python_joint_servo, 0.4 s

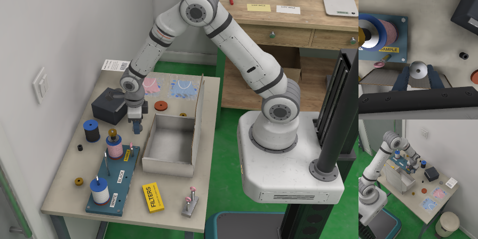R joints 12 37 113 0 30 -15, 538 -102 87, 0 0 -100, 4 -100 0, 38. Torso joints 596. Base. Camera 361 985 1182, 1 -72 -70, -100 -2 0
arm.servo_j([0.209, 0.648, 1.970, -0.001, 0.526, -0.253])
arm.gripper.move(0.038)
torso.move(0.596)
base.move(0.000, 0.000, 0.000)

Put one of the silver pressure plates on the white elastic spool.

arm.servo_j([0.009, 0.531, 1.906, -0.006, 0.710, -0.147])
arm.gripper.move(0.029)
